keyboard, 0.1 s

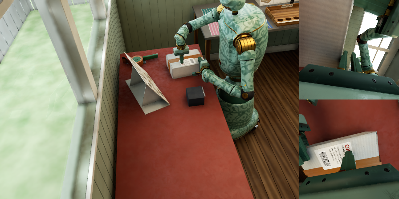R 115 1235 1656, 1 100 -9, -98 0 -17, 0. L 249 1228 1657, -17 -1 99, -1 -100 -2, 12. Base. Camera 1353, -8 70 71, 99 11 0

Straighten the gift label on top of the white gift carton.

R> d5 w1 L> z2
